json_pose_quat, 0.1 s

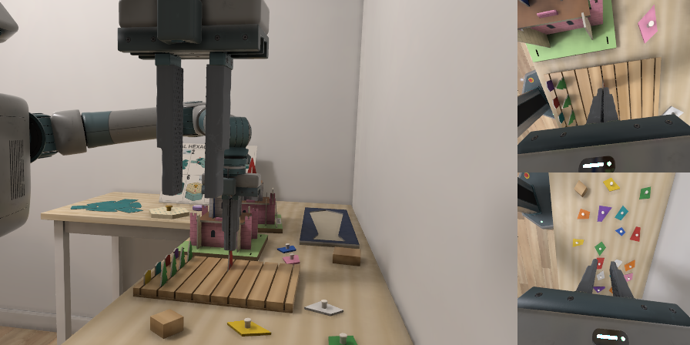R 561 -458 288, 0 0 -100, 96 -27 0, 30. L 594 61 74, 0 0 -100, 98 -22 0, 2. Base. Camera 600 -832 340, 6 99 -11, 100 -6 3
{"right": {"position": [0.561, -0.458, 0.288], "rotation": [0.001, 0.797, 0.604, -0.001], "gripper": 0.030}, "left": {"position": [0.594, 0.061, 0.074], "rotation": [0.002, 0.782, 0.624, 0.000], "gripper": 0.002}, "base": [0.000, 0.000, 0.000]}

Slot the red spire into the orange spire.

{"right": {"rotation": [0.001, 0.797, 0.604, -0.002]}, "left": {"position": [0.594, 0.061, 0.088], "rotation": [0.001, 0.782, 0.624, -0.001], "gripper": 0.000}}
